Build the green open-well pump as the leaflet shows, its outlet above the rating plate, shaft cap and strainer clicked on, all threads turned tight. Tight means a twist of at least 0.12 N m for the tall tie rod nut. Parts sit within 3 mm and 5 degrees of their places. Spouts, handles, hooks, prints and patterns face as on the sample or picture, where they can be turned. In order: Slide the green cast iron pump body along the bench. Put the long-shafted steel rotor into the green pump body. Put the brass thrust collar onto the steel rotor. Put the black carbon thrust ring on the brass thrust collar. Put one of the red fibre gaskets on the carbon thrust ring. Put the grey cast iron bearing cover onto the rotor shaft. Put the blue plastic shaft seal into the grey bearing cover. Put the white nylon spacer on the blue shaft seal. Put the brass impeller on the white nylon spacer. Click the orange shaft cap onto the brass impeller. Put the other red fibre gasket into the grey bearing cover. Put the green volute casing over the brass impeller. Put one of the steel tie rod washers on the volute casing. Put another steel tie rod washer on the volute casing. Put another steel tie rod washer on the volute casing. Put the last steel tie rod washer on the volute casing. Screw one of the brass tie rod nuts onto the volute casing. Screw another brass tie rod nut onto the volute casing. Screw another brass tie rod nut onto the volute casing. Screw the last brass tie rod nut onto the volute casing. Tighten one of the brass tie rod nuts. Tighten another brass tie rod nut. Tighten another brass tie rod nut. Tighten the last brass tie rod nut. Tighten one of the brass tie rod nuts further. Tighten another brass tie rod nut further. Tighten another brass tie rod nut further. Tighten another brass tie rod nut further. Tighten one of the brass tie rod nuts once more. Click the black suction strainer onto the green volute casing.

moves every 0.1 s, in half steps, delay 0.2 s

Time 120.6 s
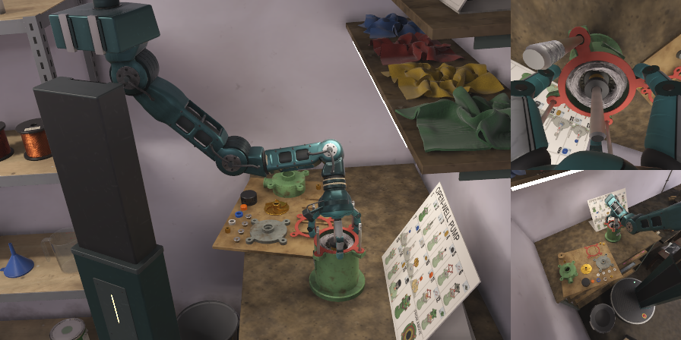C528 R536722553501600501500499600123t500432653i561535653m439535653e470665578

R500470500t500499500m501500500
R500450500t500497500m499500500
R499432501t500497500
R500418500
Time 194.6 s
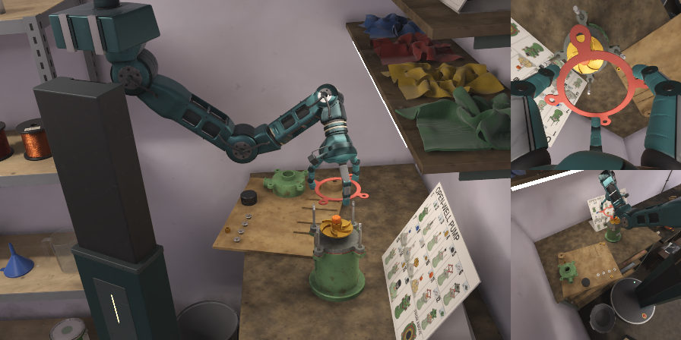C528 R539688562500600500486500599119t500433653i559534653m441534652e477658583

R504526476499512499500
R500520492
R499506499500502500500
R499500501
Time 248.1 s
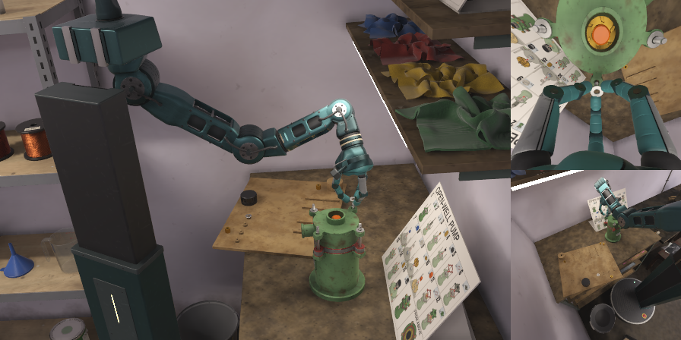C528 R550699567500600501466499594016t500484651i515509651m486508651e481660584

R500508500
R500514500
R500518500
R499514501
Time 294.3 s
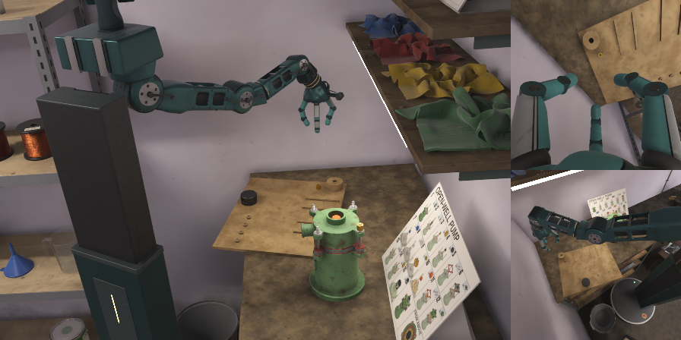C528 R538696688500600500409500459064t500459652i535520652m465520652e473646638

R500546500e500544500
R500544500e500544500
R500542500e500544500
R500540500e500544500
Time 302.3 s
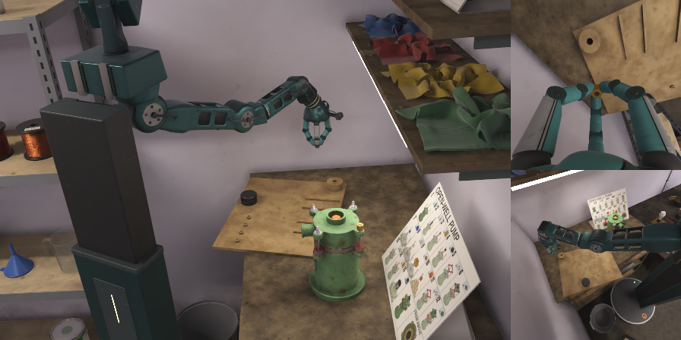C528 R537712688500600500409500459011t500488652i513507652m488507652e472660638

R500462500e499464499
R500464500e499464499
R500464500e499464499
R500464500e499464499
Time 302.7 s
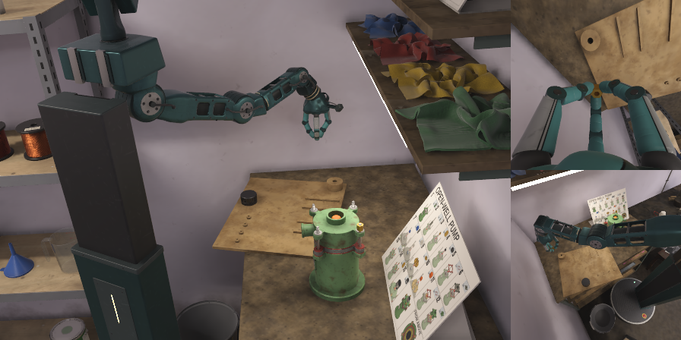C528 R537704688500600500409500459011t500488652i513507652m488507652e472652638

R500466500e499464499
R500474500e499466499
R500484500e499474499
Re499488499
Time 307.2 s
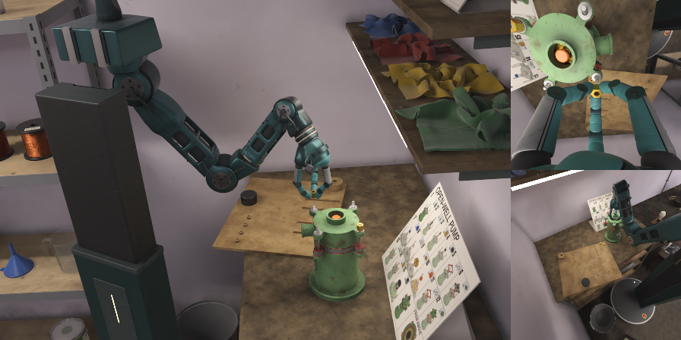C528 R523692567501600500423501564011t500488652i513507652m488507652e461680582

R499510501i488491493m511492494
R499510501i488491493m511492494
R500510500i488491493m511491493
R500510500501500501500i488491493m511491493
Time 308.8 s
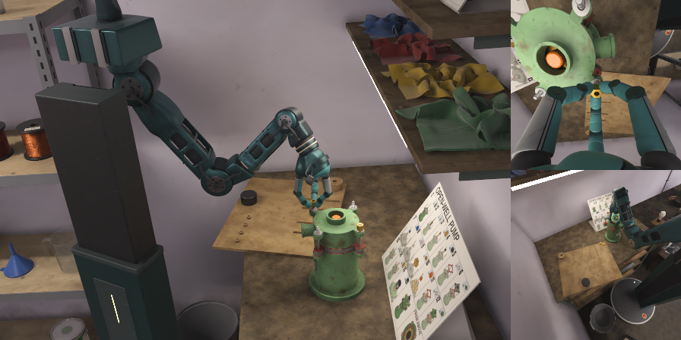C528 R523700567500600500423500564011t500488652i513507652m488507652e457682582

R500510500i489490493m511491493
Ri489490493m511491493
Ri489490493m511491493
Ri489490493m511491493
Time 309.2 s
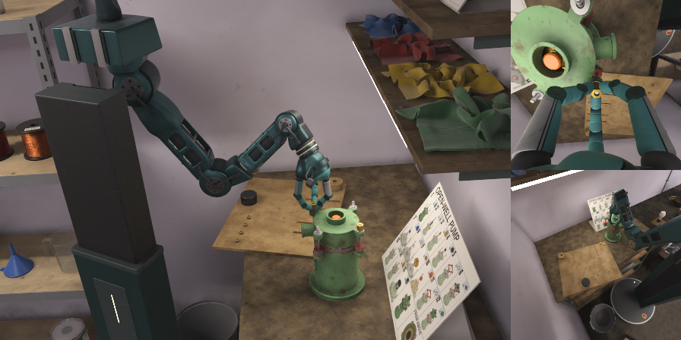C528 R523702567500600500423500564011t500488652i513507652m488507652e456683582

Ri489490493m511491493
Rt500507497i492493496m507494496
R499500501t500502499i498498499m502499499
R497500503t500499500i501500500m499500500
Rt500499500i501501500m499501500
R497498503t500498500i502501500m498501500
R497494503500496500500i502501500m498501500
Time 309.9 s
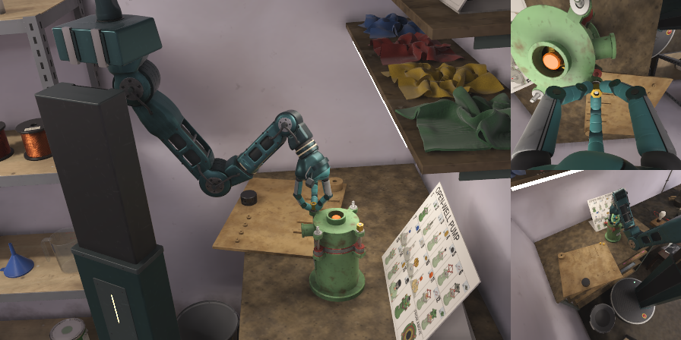C528 R522702567500600500423500564014t500486652i514508652m487508652e456683582

R496492501500492500500t500493499i506503500m494503500
R493492504500490500500t500486499i510506500m490506500
R487496507500490500500t500481499i514508500m486508500
R483498511500492500500t500482500i516509500m484509500
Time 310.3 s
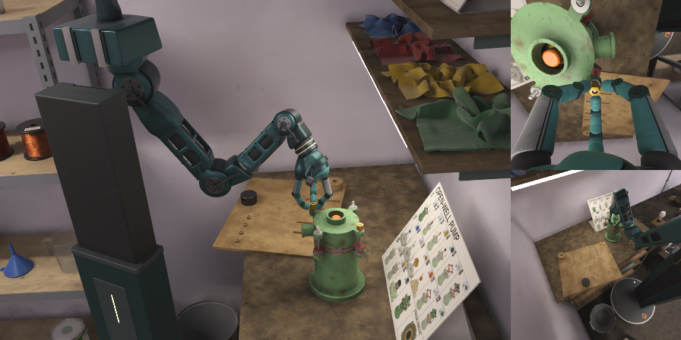C528 R522701568500600500421500561024t500480652i518510652m483510652e456683582

R480500514500492500500t500484500i517510500m483510500
R477500514500490500500t500485501i517510500m483510500
R475502514500490500500t500484500i516509500m484509500
R473504513500492500500t500483500i516509500m484509500
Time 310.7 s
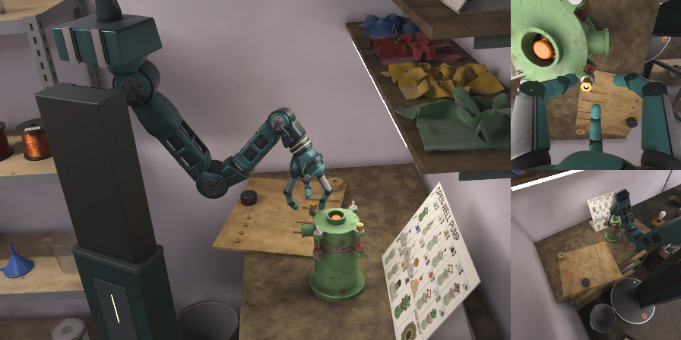C528 R518700570500600500417500555068t500457652i537521652m464521652e453685583

R469508511500492500500t500488500
R459506502
R450504499i502501500
R458502509
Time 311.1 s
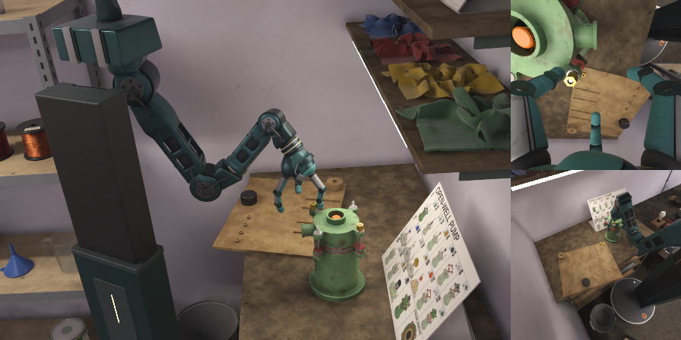C528 R512701572500600500413500550107t500438652i554531653m447531652e448687583

R475502526
R502500538t500504501
R526500540
R545500525
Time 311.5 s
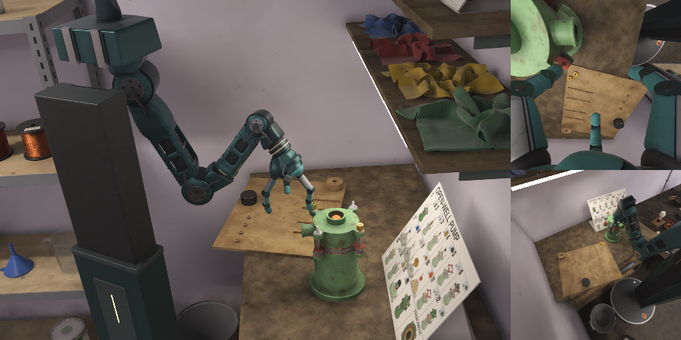C528 R505702574500600500414500551110t500436652i555532653m446531652e442690584

R545502500
R527502473t500495499
R501500459t500495499
R472498463
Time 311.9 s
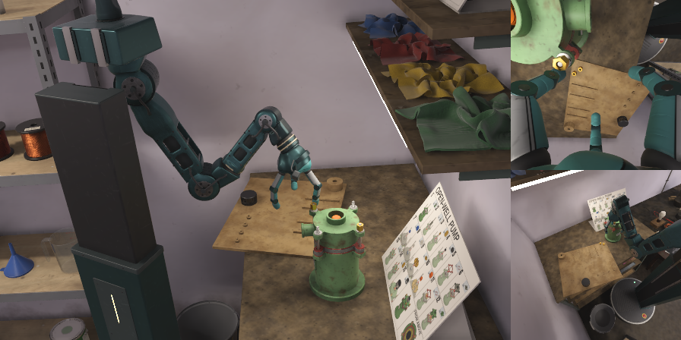C528 R512702577500600500413500550109t500438653i555532653m446531652e447688585

R457498480
R460500506
R479500527t500504501
R506500537
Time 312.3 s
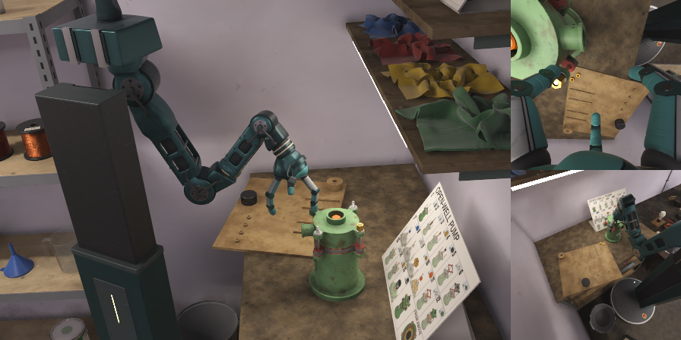C528 R507702572500600500413500550112t500433652i555532653m446531652e444689583

R528502537t500502500
R544502521
R542500497t500495500
R524500473t500494500
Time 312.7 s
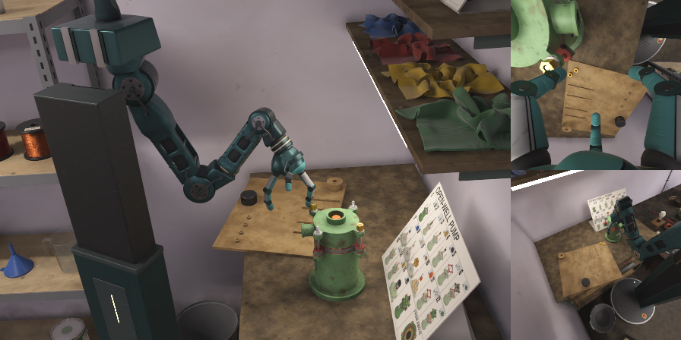C528 R507702578500600500414500550106t500442653i555532653m446531652e443689586

R500500460t500494499
R474500460t500496499
R459498476
R460498503
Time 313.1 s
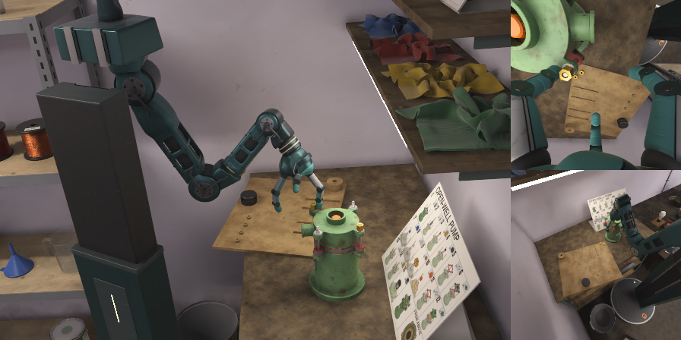C528 R511702574500600500413500550112t500434652i555532653m446531652e446688584

R477500526t500504501
R504502538t500503501
R528502537t500503501
R548502525
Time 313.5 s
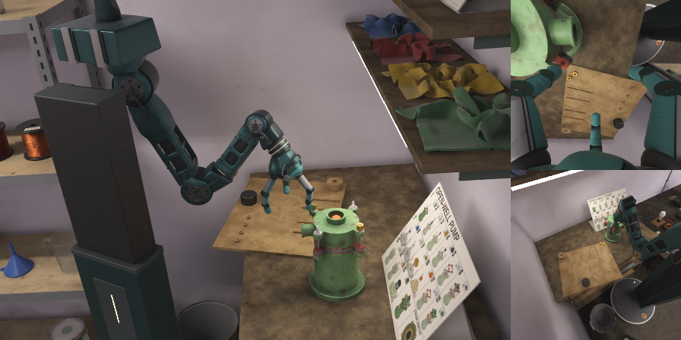C528 R504702574500600500414500551111t500435652i555532653m446531652e442690584

R548502500
R528502474t500493499
R501500459t500493499
R473498462t500496499
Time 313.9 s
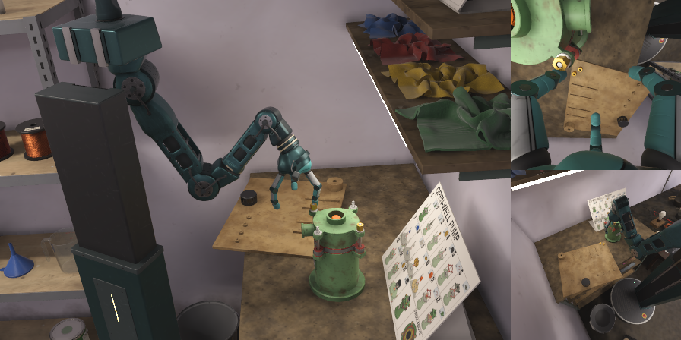C528 R512702578500600500413500550107t500440653i555532653m446531652e446688586

R456498479
R460498506
R479500527t500503500
R507500538
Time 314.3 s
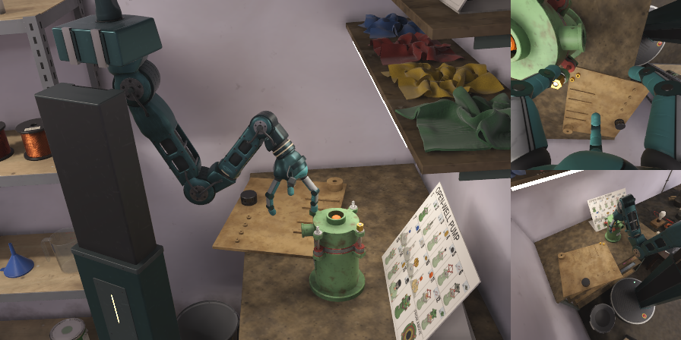C528 R506702572500600500413500550112t500433652i555532653m446531652e444689583

R530500535t500502501
R545502522
R545502500t500495500
R527502476t500492500
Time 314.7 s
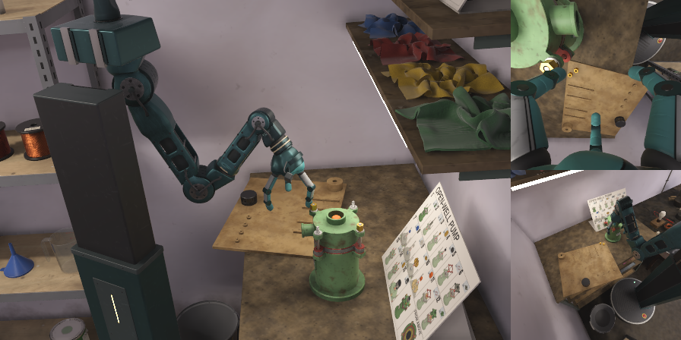C528 R507702578500600500414500551106t500442653i555532653m446531652e443689586

R507500462t500492499
R496498470
hold
Rt500501500
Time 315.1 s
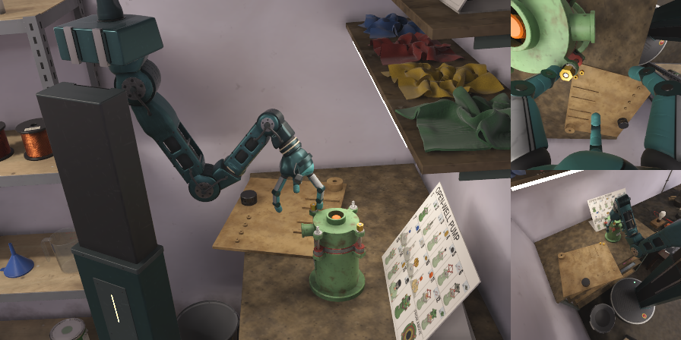C528 R512702574500600500413500550111t500434652i555532653m446531652e447688584

Rt500502500
Rt500503500
hold
R501500499t500503501
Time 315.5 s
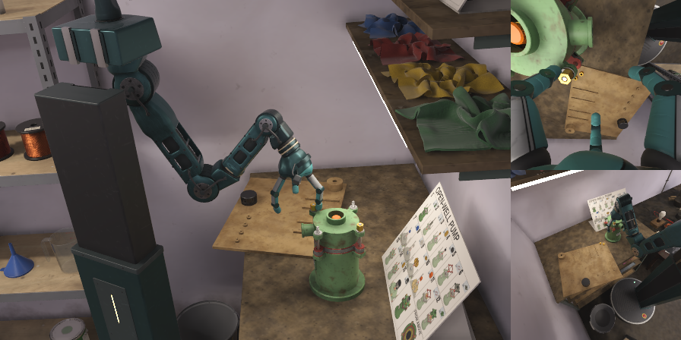C528 R512702574500600500413500550111t500435652i555532653m446531652e447688584

R500500500t500503501
hold
hold
R482500493
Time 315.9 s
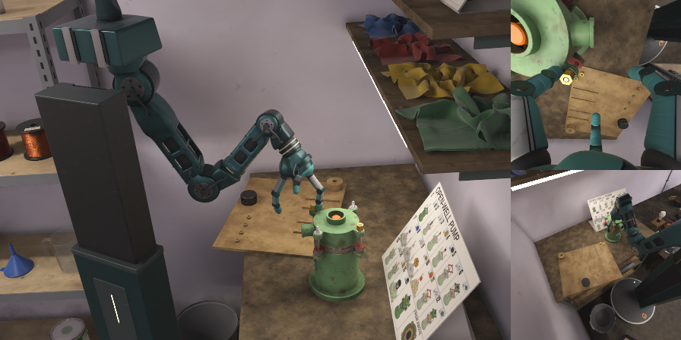C528 R512702573500600500413500550110t500436653i555532653m446531652e447688584

R463500489
R459500502t500504500
R470500521
R497500537t500506500
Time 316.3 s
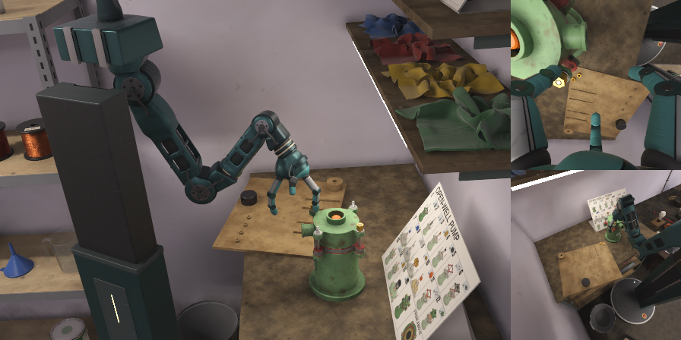C528 R508702572500600500413500550112t500434653i555532653m446531652e444689583

R521500541
R541500527
R547500504t500497500
R528500477t500496500
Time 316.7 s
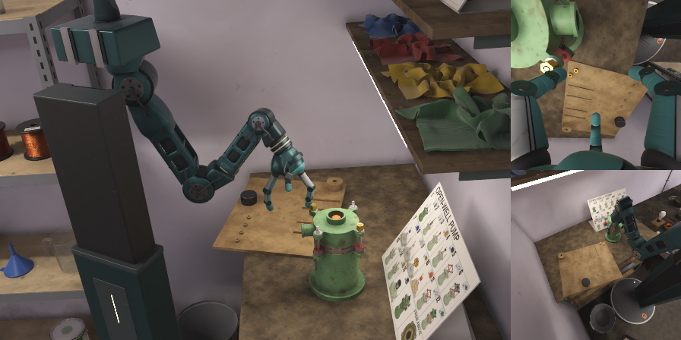C528 R507702578500600500414500550106t500442653i555532653m446531652e443689586

R501500462t500496500
R474500463t500497500
R459498476
R459500502
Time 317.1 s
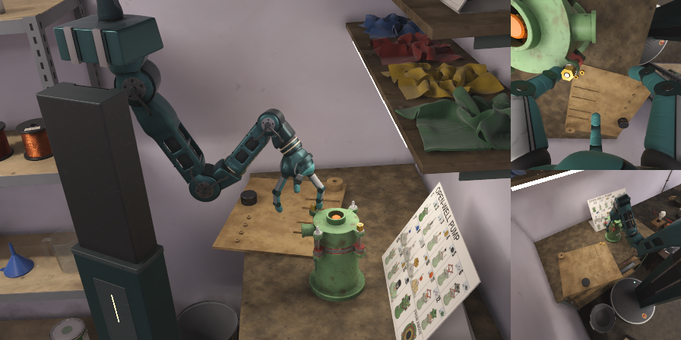C528 R512702574500600500413500550110t500436653i555532653m446531652e447688584

R472500523t500504500
R499500538
R523500540t500503500
R543500528t500499500
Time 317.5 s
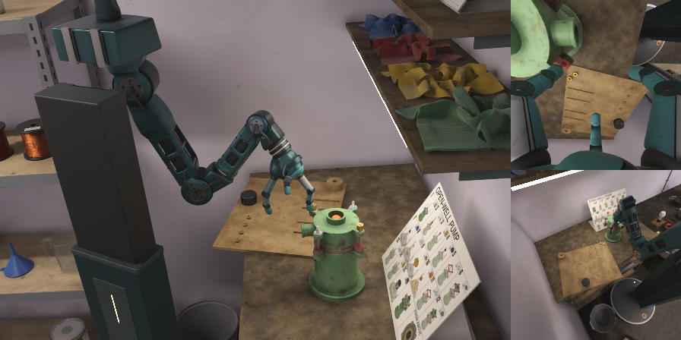C528 R505702574500600500414500551110t500437652i555532653m446531652e442690584

R547500504t500496500
R532500479t500493500
R506500460t500493500
R476500462t500498500
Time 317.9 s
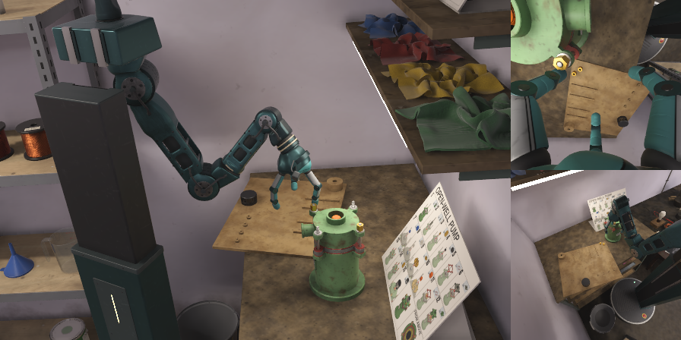C528 R512702578500600500413500550108t500440653i555532653m446531652e446688586

R457498478
R458498503
R472500526t500503500
R502502538
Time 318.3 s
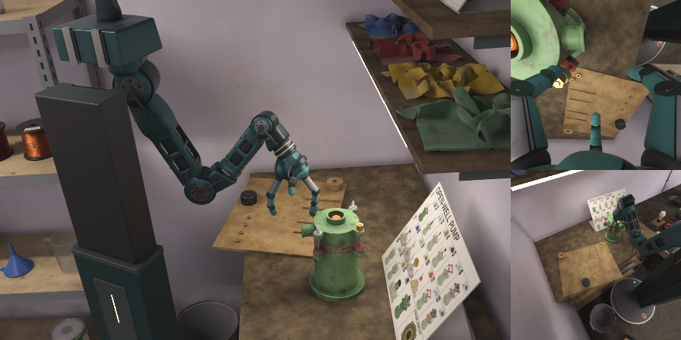C528 R506702572500600500413500550111t500435652i555532653m446531652e443690583

R526500540t500501500
R544500524t500498500
R548500500t500495500
R531500474
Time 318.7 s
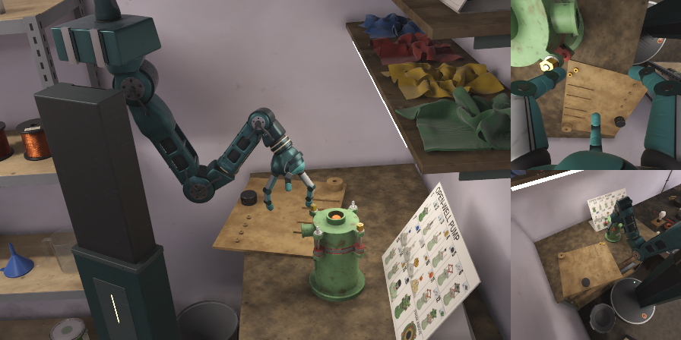C528 R509702579500600500413500550107t500441653i555532653m446531652e445689586

R508500460
R496500470t500500499
Rt500501500
hold
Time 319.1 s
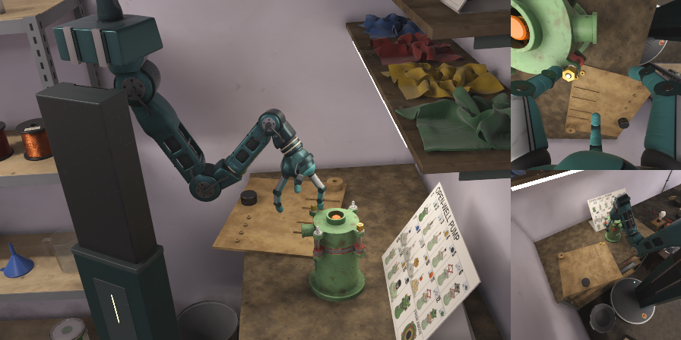C528 R513702574500600500413500550110t500436653i555532653m446531652e447688584

hold
R480500494
R460500489
R456500502
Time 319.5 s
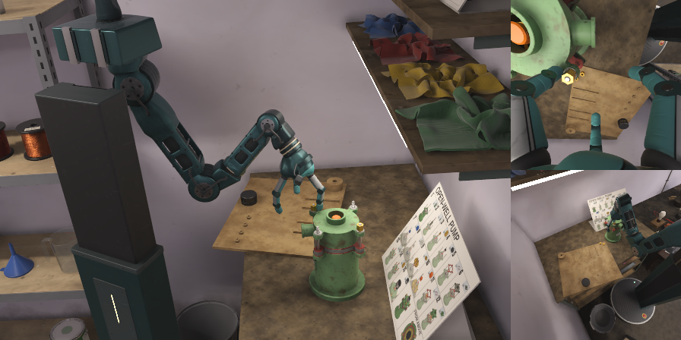C528 R512702573500600500413500550110t500436653i555532653m446531652e447688584

R469498520
R496498538t500505500
R521500541
R544502530
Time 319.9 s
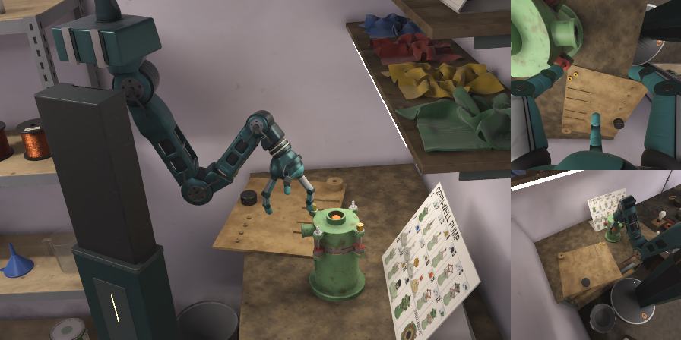C528 R505702574500600500414500551110t500437653i555532653m446531652e442690584

R550502504t500496500
R531500477t500494500
R504500459
R473498462
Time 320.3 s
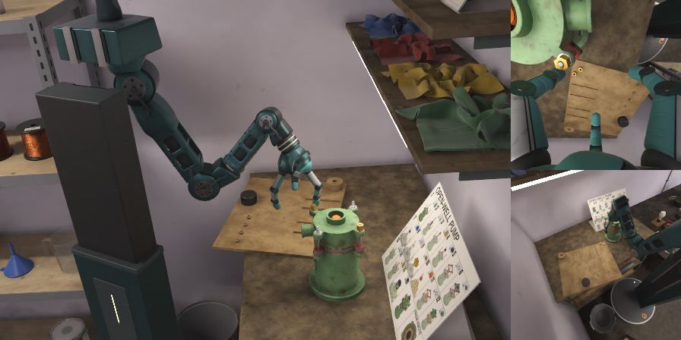C528 R512702578500600500413500550108t500439652i555532653m446531652e446688586

R457498478
R459500504
R472500526t500503500
R499500538
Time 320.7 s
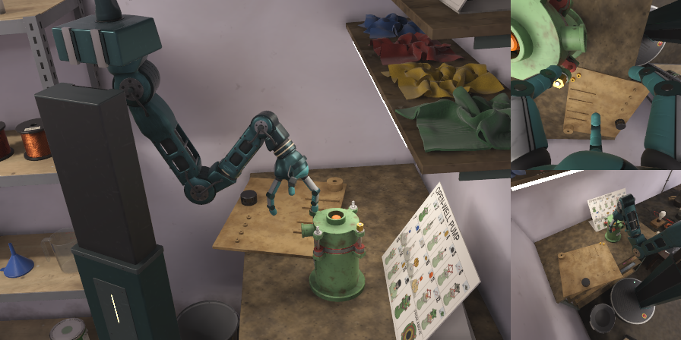C528 R507702571500600500413500550111t500435652i555532653m446531652e444689583

R526500540
R545502528
R551500503t500496500
R532500476t500494500
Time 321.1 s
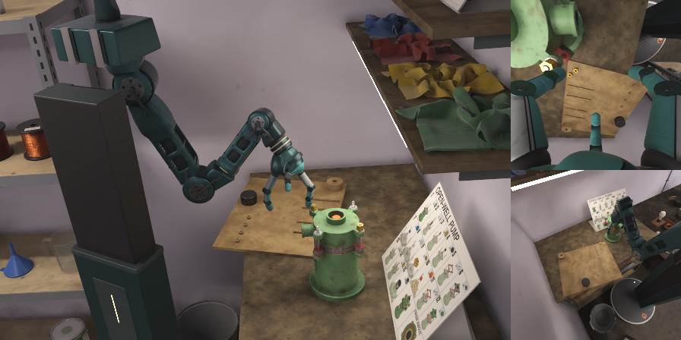C528 R507702578500600500414500550107t500441652i555532653m446531652e443690586

R508500460
R496500470t500499500
R494498489
Rt500501500
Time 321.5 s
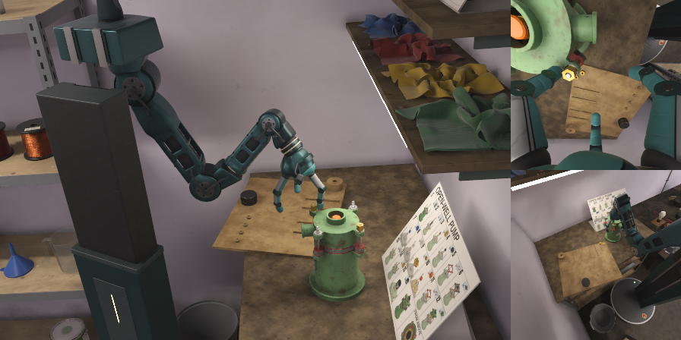C528 R512702573500600500413500550110t500436652i555532653m446531652e447688584

hold
hold
hold
R499500499
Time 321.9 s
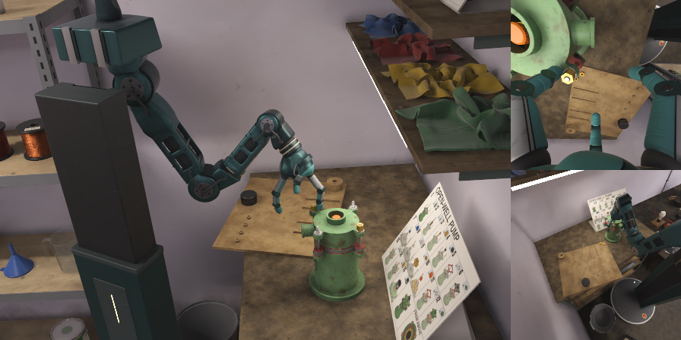C528 R512702573500600500413500550110t500436652i555532653m446531652e447688584

hold
hold
hold
R503496497
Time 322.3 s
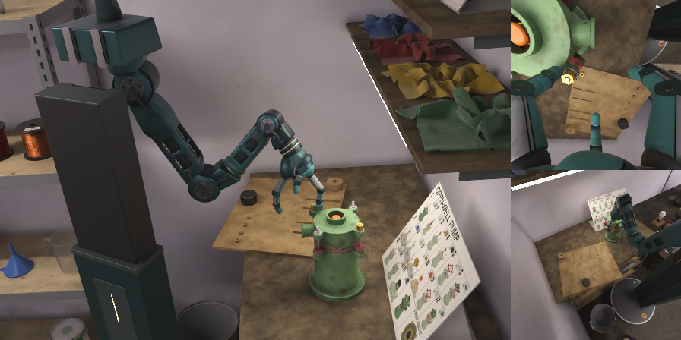C528 R512702573500600500413500550110t500436652i555532653m446531652e447688584

R504490496
R503484497
R501480499
R501474501
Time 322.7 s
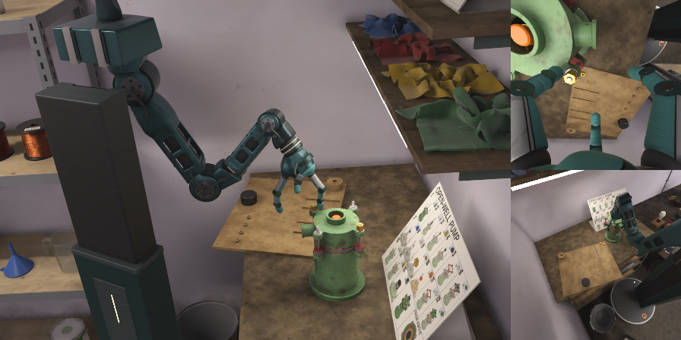C528 R513701573500600500413500550110t500437652i555532653m446531652e448687584

R501472501
R500480500
hold
hold
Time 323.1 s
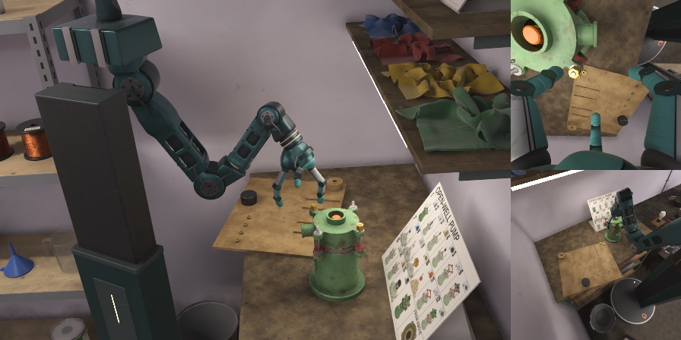C528 R513696573500600500413500550110t500437652i555532653m446531652e452685583

hold
R503494517500506500500t500506500i495497500m505497500
R509490534500512500500t500511500i490494500m510494500
R519504552500522500500t500511500i490494500m511494500
R524526564500530500500t500507500i490494500m511494500
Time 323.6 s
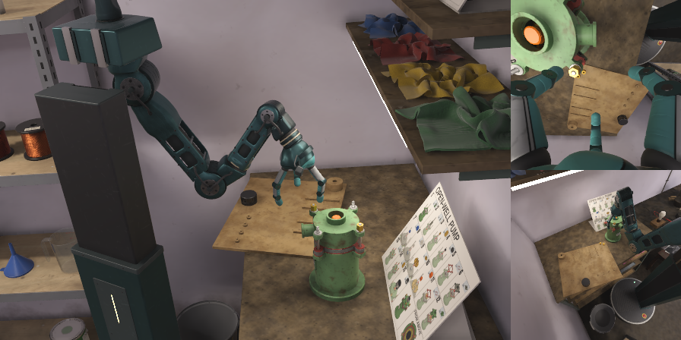C528 R513695574500600500414500551107t500438652i554531653m447531652e452685584

R529546562500536500500t500504500i490494500m511494500
R531558554500538500500t500504500i490494500m510494500
R533568544500540500500t500508500i490494500m510494500
R533576535500540500500t500512500i489494500m510494500
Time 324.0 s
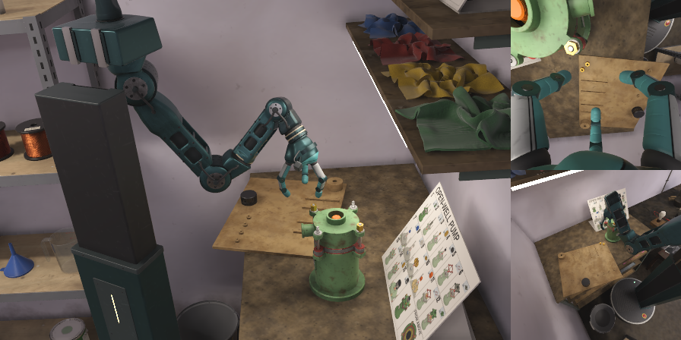C528 R517699586500600500426500567079t500449652i541524653m460523652e454684591

R535582527501538499500t500512500i495497500m504498500
R535590521501538499500t500512500i495497500m504498500
R535600515500538500500t500502499i496497499m504498499
R534606511500536500500t500504498i490494497m510494497
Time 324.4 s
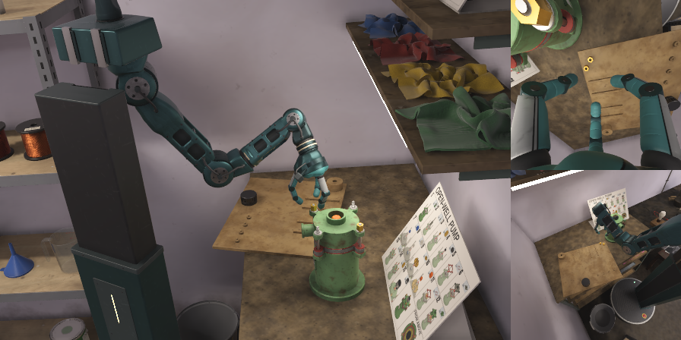C528 R525717594500600500451499587053t500463653i529517653m471517652e457682596

R527606507501528499500t500501500i499500500m501500500
R518596504500520497500t500506499i497498499m503498499
R507576501499512499500t500499501i504502501m496502501
R501552501t500499500i500500501m500500501
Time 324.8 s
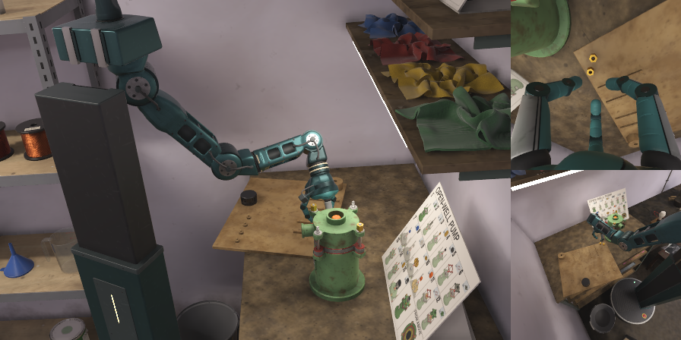C528 R531736596499600500470499595040t500468651i523513651m477513651e462678597

R500528500t500500501i503502501m497502501
R500510500501500499500m498501501
R500500500
hold
